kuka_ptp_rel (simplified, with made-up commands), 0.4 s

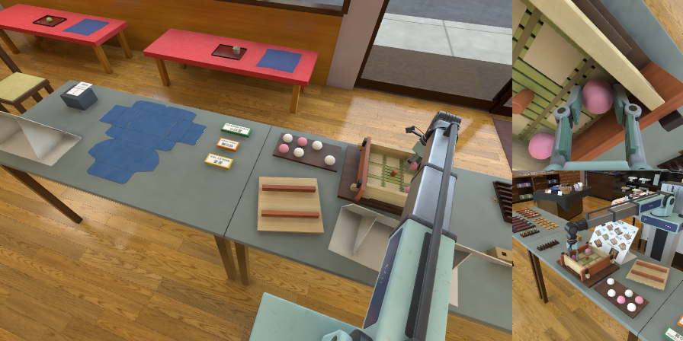R joints 14 84 191 191 0 -84 -59, 860 -207 74, 0 0 -100, 70 -71 0, 39. Torso joints 704. Base. Camera 25 195 886, 57 20 -79, 33 -94 0

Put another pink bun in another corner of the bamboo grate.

GRIP(51.2)
